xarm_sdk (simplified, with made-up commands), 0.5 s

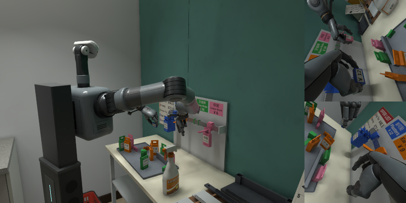R 539 -283 232, 12 -13 -98, 71 70 0, 27, tips 17 16 123, 26 77 125, 6 44 74, -13 40 66. L 557 -42 239, 50 -5 -86, -5 99 -9, 23, tips 15 -19 123, 26 -73 125, 6 -45 63, -14 -43 56. Base. Camera -526 -975 667, 74 65 -18, 66 -75 -2
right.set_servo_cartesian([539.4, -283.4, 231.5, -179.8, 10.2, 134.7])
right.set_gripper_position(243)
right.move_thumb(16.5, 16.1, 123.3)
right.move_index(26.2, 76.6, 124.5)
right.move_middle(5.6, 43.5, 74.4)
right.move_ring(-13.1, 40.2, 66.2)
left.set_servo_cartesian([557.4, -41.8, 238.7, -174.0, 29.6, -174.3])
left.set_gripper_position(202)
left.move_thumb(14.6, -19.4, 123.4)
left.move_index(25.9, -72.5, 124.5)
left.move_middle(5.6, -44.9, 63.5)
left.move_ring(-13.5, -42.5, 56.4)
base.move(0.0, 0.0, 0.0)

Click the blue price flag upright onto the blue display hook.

right.set_servo_cartesian([539.3, -283.6, 231.4, -179.8, 10.2, 134.7])
right.set_gripper_position(240)
right.move_thumb(16.6, 15.9, 123.3)
right.move_index(26.6, 76.6, 124.5)
right.move_middle(5.6, 43.5, 74.5)
right.move_ring(-13.4, 40.0, 65.4)
left.set_servo_cartesian([622.8, -58.2, 271.6, -173.2, 29.5, -188.7])
left.set_gripper_position(66)
left.move_thumb(21.6, -47.4, 116.4)
left.move_index(23.9, -45.5, 116.5)
left.move_ring(-13.4, -42.6, 56.3)
